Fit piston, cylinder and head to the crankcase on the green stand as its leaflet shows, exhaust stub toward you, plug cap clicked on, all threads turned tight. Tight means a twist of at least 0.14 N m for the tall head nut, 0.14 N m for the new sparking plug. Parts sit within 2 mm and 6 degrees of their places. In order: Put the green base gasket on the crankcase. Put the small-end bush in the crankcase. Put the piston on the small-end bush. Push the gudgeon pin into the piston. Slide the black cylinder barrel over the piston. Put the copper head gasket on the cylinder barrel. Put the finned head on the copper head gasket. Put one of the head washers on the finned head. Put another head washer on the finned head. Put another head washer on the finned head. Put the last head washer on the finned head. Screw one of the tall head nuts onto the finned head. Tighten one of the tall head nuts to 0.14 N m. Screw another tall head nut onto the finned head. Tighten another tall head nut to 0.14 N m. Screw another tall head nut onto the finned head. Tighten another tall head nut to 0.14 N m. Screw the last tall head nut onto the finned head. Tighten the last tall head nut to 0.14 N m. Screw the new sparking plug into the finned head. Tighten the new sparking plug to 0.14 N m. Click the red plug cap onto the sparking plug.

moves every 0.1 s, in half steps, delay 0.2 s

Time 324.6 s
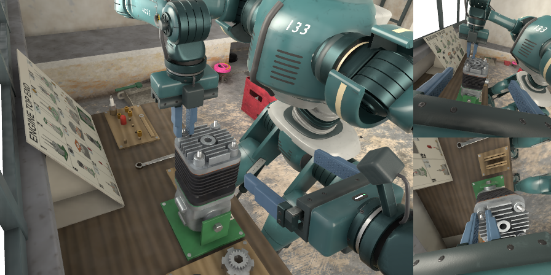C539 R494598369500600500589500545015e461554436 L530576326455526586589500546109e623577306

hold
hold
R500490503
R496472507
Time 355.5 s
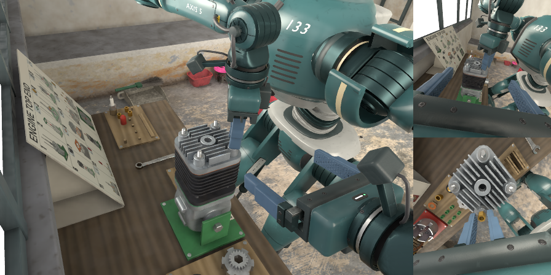C539 R519596362499600498496502600022e473544422 L530576326455526586589500546109e623576306

R500500500500394503500
R500500500500396503500
R500502500501396501500e499510499
R500500500501402501500
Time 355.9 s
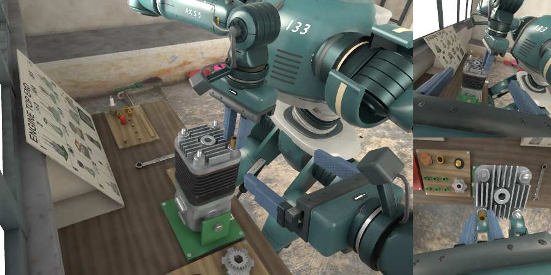C539 R519596362499600498425501566022e472548422 L530576326455526586589500546109e623577306

R500500500500440500500
R500500500500480500500
hold
hold
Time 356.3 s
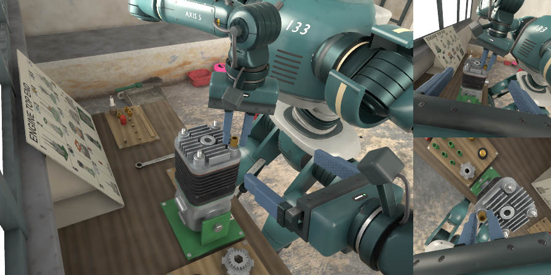C539 R519596362499600498400500507022e472550421 L530576326455526586589500546109e623577306

R501500499500500500487
hold
R500500500
hold
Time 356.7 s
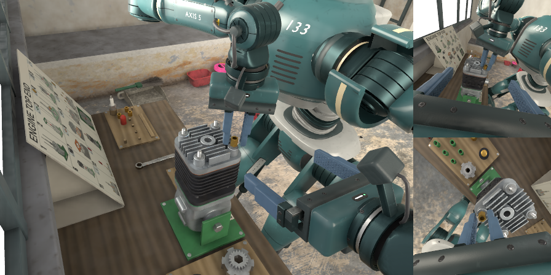C539 R519596362499600498400499505018e472550421 L530576326455526586589500546109e623577306

R501500501500508500500
R500500500500546500500
R500500500499584499500
R500500500499600499500e500482506
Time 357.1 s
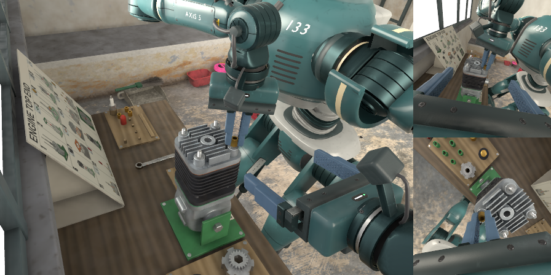C539 R518596362499600498400499507013e472550421 L529576326455526586589500546109e623577306

R500500500499604499500
R500500500499606499500
R500500500499606499500e503484503
R500500500499604499500
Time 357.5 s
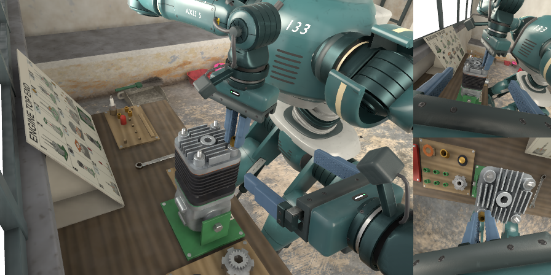C539 R518596362499600498429501571013e472547422 L530576326455526586589500546109e623577306

R500500500499604499500e503480506
R500500500499604499500
R500500500499606499500e504478504
R500500500497604497500
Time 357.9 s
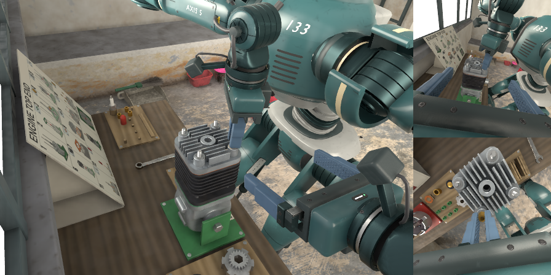C539 R518596361499600498501502600013e473543422 L530576326455526586589500546109e623577306

R500500500497604497500
R500500500499604499500e508476506
R500500500499604499500
R500500500499604499500
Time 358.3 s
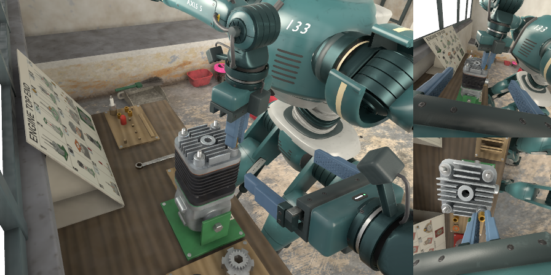C539 R518596361500600498573502568013e474539423 L530576326455526586589500546109e623576306

R500500500499604499500e510472504
R500500500499604499500
R500500500499604499500e514470506
R500500500499604499500
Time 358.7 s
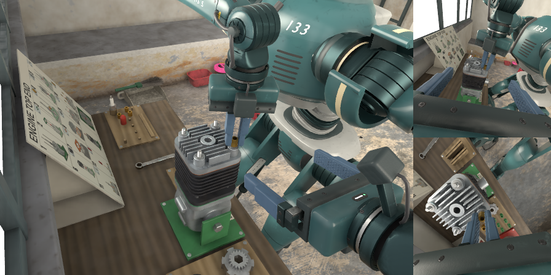C539 R518596361499600498600500495013e476533424 L530576326455526586589500546109e623577306

R500502500499604499500
R500502500499606499500e520468506
R500502500499604499500
R500502500499604499500
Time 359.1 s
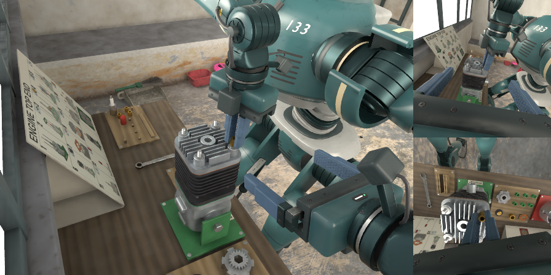C539 R518596361499600498566499425013e479527425 L530576326455526586589500546109e623577306

R500502500499604499500e525468506
R500500500499606499500
R500500500500596500500
R500500500500560500500
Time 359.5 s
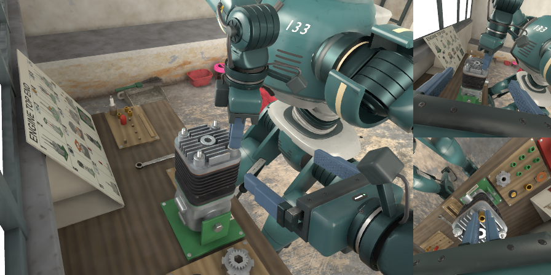C539 R518596361500600498491498400013e485520426 L530576326455526586589500546109e623577306

hold
hold
hold
R500500500499500501510
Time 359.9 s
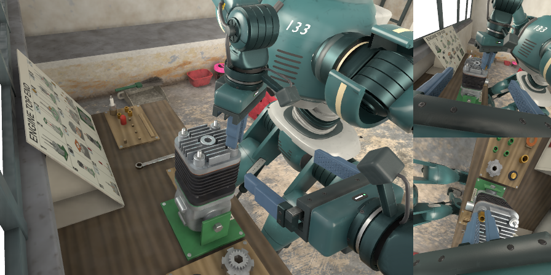C539 R518596361500600498447499415013e488517427 L530576326455526586589500546109e623577306

R500500500499500501509
hold
hold
R500500500500476500500
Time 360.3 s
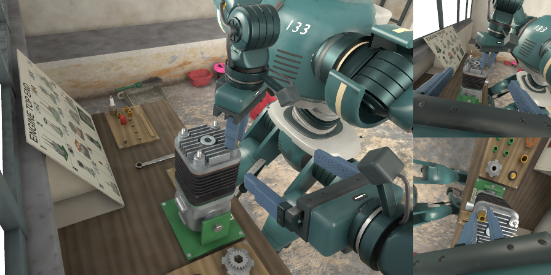C539 R518596361499600498447498415022e488516427 L530576326455526586589500546109e623577306

R500500500500434500500e482516499
R500500500500404500500
R500500500501396501500
R500502500501396501500e477530494
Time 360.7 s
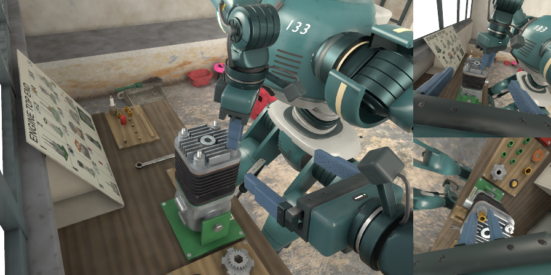C539 R518596361499600498478498402022e486518427 L530576326455526586589500546109e623577306

R500502500501394501500
R500500500501396501500
R500500500501396501500e482530496
R500500500501396501500
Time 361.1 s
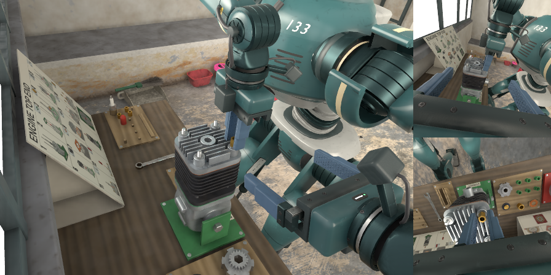C539 R518596361499600498555499417022e481525426 L530576326455526586589500546109e623576306

R500500500501396501500e487526496
R499500499500396500500
R500500500500396500500
R500500500501396501500e492522494
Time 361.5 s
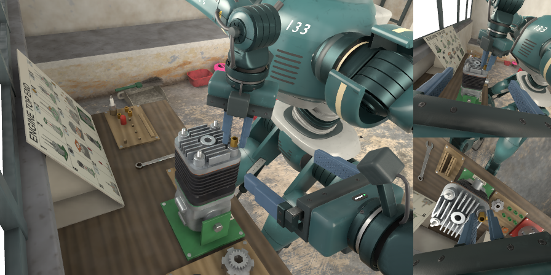C539 R518596361499600498598500482022e477532425 L530576326455526586589500546109e623577306

R500500500501396501500
R500500500501396501500
R500500500501396501500e496520496
R500500500501394501500
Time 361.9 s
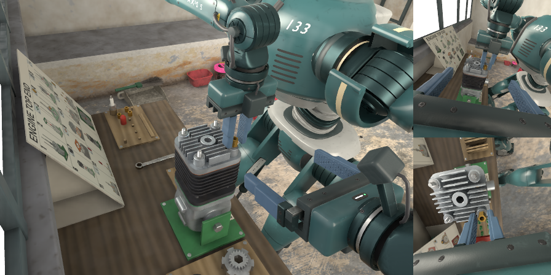C539 R518596361500600498581501558022e474538424 L530576326455526586589500546109e623576306

R501500501501394501500
R501500499500394500500e496518496
R500500500500394500500
R500500500500396503500
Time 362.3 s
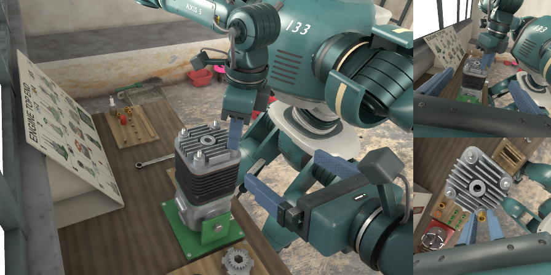C539 R518596362500600499514501599022e473543423 L530576326455526586589500546109e623577306

R500502500500396503500
R500500500501396501500e499510499
R500500500501394501500
R500500500501396501500
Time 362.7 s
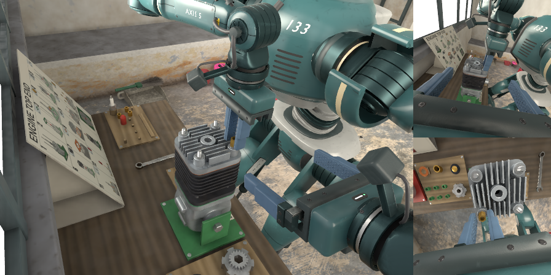C539 R519596362499600498438501579022e472547422 L530576326455526586589500546109e623576306

R500500500501396501500
R500500500500418500500
R500502500500460500500
R500500500
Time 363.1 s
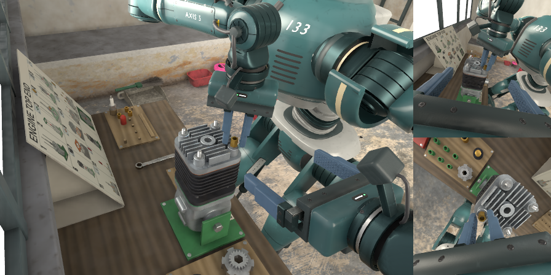C539 R518596362499600498401499513022e472550421 L530576326455526586589500546109e623577306

hold
R500500500500502500487
hold
hold
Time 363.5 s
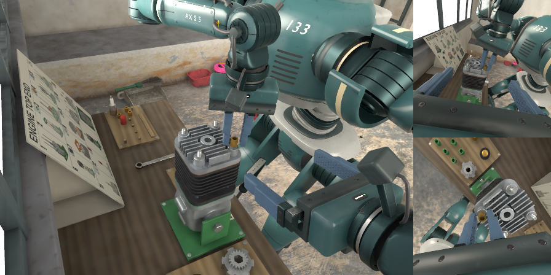C539 R518596362499600498400499503022e472551421 L530576326455526586589500546109e623577306

hold
R501500501500508500500
R500500500500544500500e500488503
R500500500499582499500
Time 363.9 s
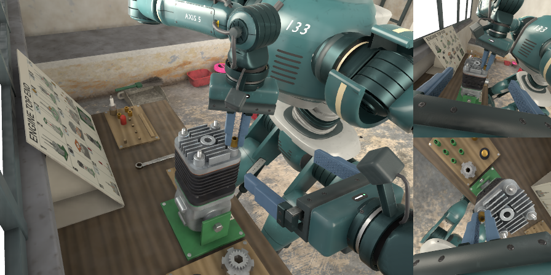C539 R518596362499600498400499504013e472551421 L530576326455526586589500546109e623577306

R500500500499602499500
R500500500499606499500e503482503
R500500500499604499500
R500500500499604499500
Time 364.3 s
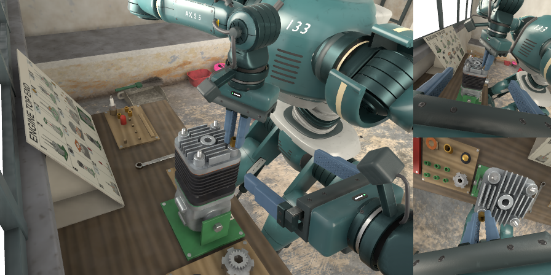C539 R518596362499600498422500562013e472549421 L530576326455526586589500546109e623576306

R500500500499604499500e501480507
R500500500499604499500
R500500500499604499500
R500500500499604499500e503480506
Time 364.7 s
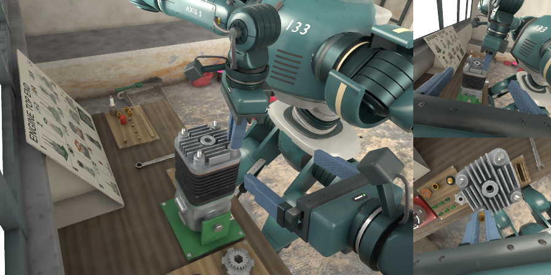C539 R518596361499600498490501599013e473545422 L530576326455526586589500546109e623577306

R500500500497606497500
R500500500499604499500
R500500500499604499500e507476504
R500500500499604499500
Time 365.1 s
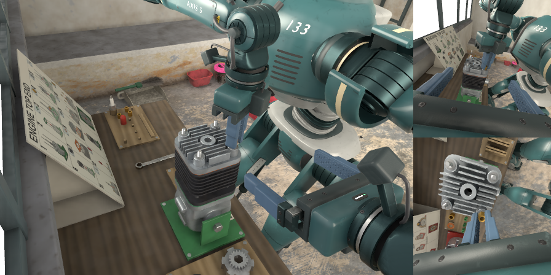C539 R518596361500600498565501576013e474541423 L530576326455526586589500546109e623577306

R500500500497606500500
R500500500497604500500e511472506
R500500500499604499500
R500500500499606499500
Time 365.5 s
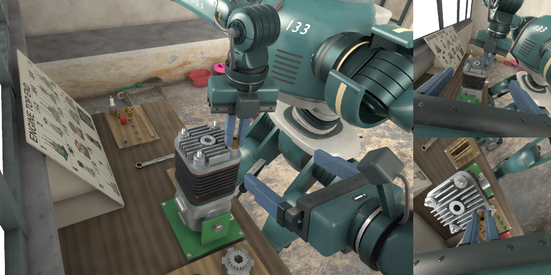C539 R518596361499600498600501507013e475536424 L530576326455526586589500546109e623577306

R500500500499604499500e514470506
R500500500499604499500
R500500500499604499500
R500500500499604499500e521468504
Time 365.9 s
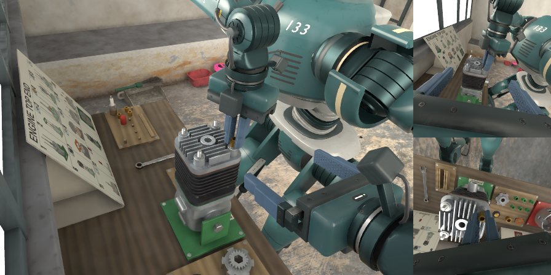C539 R518596361499600498574499433013e478530425 L530576326455526586589500546109e623577306

R500500500499604499500
R500500500499606499500
R500500500499606499500e527466504
R500500500500596500500
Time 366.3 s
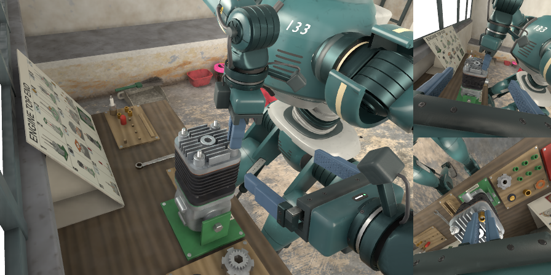C539 R518596361500600498503498400013e482523426 L530576326455526586589500546109e623577306

R500500500500560500500
hold
R500500500499502501500
hold
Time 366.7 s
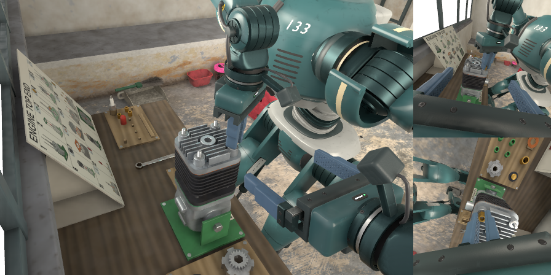C539 R518596361500600498449498414013e487517426 L530576326455526586589500546109e623576306

R500500500500500500500
hold
R500500500500500500510
R500500500500500500509
hold
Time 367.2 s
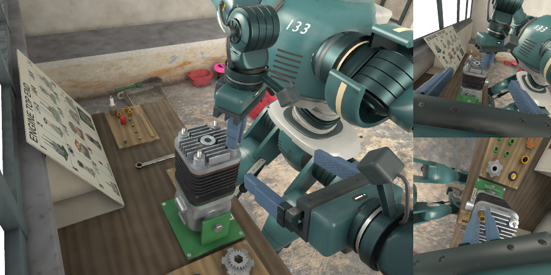C539 R518596361499600498449498414013e487517426 L530576326455526586589500546109e623576306

hold
R500500500500492500500
R500500500500456500500
R500500500500416500500e479524499
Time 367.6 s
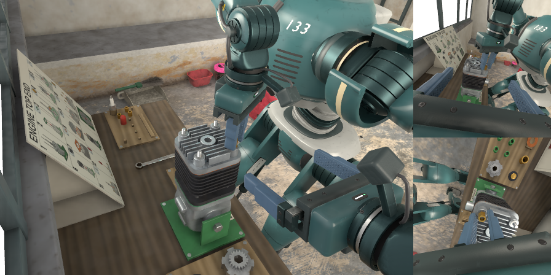C539 R518596361499600498449498414022e487517426 L530576326455526586589500546109e623576306

R499500499500398500500
R499500499501396501500
R500500500501396501500e477530494
R500500500500394500500
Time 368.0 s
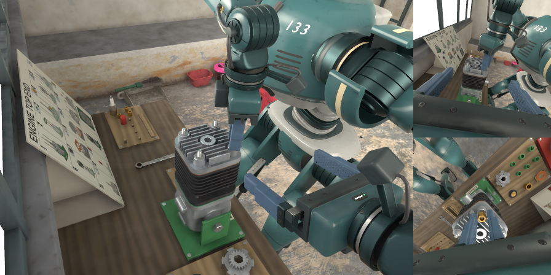C539 R518596361500600498509498400022e483522426 L530576326455526586589500546109e623577306

R500500500500394500500
R500500500501394501500e487526496
R500500500500394503500
R500500500500396503500
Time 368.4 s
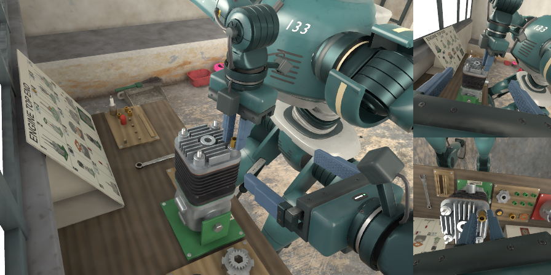C539 R518596361500600498579499438022e478530425 L529576326455526586589500546109e623576306

R499502501501396501500e489526494
R500502500501396501500
R501500499501394501500
R500500500501396501500e494522494
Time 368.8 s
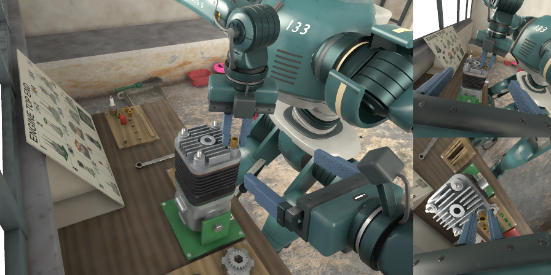C539 R518596361499600498599501514022e475535424 L530576326455526586589500546109e623577306

R500500500501396501500
R501500501501396501500
R501500501501396501500e497518494
R500500500501396501500
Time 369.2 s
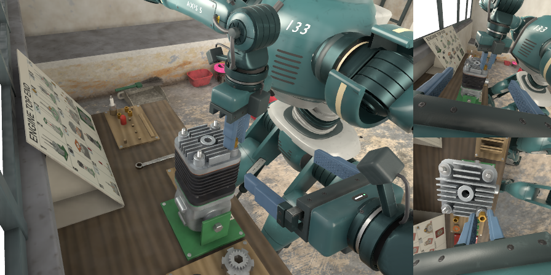C539 R518596361499600498559502581022e474541423 L530576326455526586589500546109e623577306

R500500500500394500500
R500500500500394500500e497516497
R500500500501396501500
R501500499501396501500
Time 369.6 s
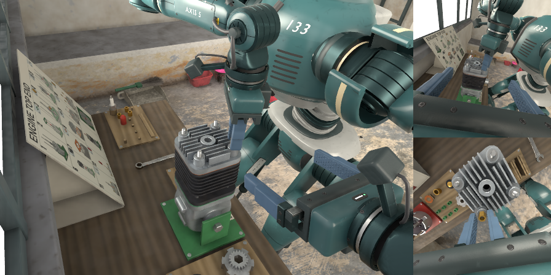C539 R518596362500600498482502598022e472546422 L530576326455526586589500546109e623577306

R500500500501396501500e499510499
R500500500500394503500
R500500500499394501500
R501500501500402500500
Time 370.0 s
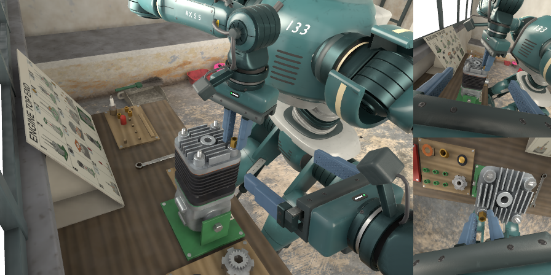C539 R518596361499600498417500556022e472548421 L530576326455526586589500546109e623577306

R500500500501440501500
hold
hold
hold
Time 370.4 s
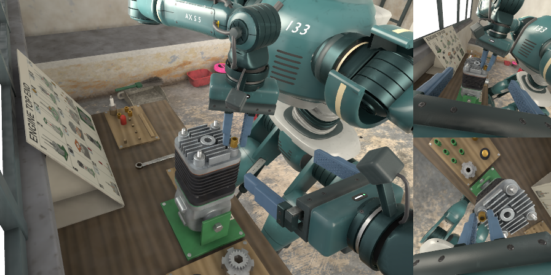C539 R519596361499600498400499502022e472551421 L530576326455526586589500546109e623577306

R500500500500500500487
hold
hold
hold
R501500501499524499500
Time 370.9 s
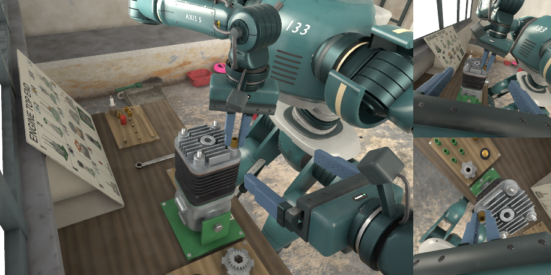C539 R518596361499600498400499502013e472551421 L530576326455526586589500546109e623577306

R501500501499564499500e500488503
R501502501500592497500
R500502500500602497500
R500502500499602499500e503482503
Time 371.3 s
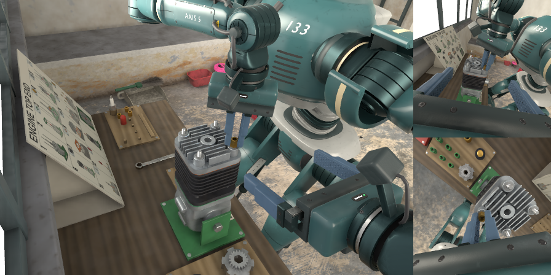C539 R518596361499600498403500524013e472550421 L529576326455526586589500546109e623577306

R500502500499602499500
R500502500499602499500
R500500500499602499500e503484503
R500500500499602499500
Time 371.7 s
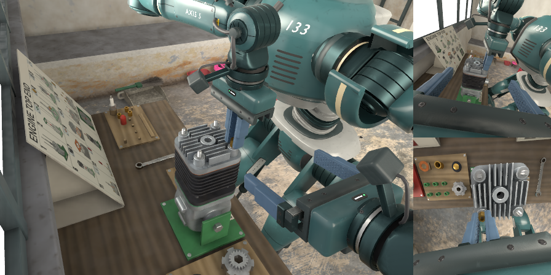C539 R518596361499600498448501585013e472547422 L530576326455526586589500546109e623577306

R500500500499600499500e503484503
R500500500499602499500
R500500500497602497500e503478506
R501500499497602497500
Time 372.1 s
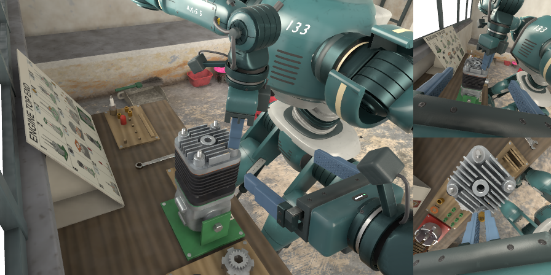C539 R518596361499600499523502597013e473544422 L530576326455526586589500546109e623577306

R500500500499602499500
R500500500499602499500e508474506
R500500500499600499500
R500500500499600499500
